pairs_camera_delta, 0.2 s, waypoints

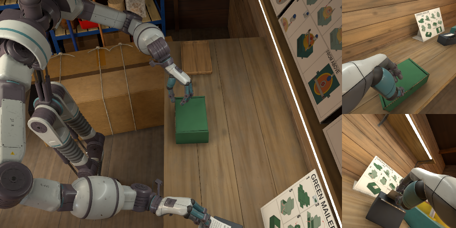R 117 387 1234, 75 63 19, 52 -38 -77, 0, tips 22 51 152, 33 69 153, 9 70 153. L 33 -66 1621, -8 89 46, -97 -18 18, 24, tips 22 -37 153, 33 -81 155, 9 -81 154. Base. Camera 1278, -5 -68 -73

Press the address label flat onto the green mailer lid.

R: position x=-15 y=-27 z=-20 rotation rx=+0.1 ry=-0.1 rz=+0.0 thumb thumb_x=+0 thumb_y=+3 thumb_z=+0 index index_x=+0 index_y=-2 index_z=+0 middle middle_x=+0 middle_y=-1 middle_z=+0 | L: position x=+17 y=-7 z=+6 rotation rx=-1.2 ry=+9.5 rz=+10.4 grip=-5 thumb thumb_x=+0 thumb_y=-2 thumb_z=+0 index index_x=+0 index_y=+4 index_z=+0 middle middle_x=+0 middle_y=+3 middle_z=+0 | base forward=+0 left=+0 turn_left=+0.0
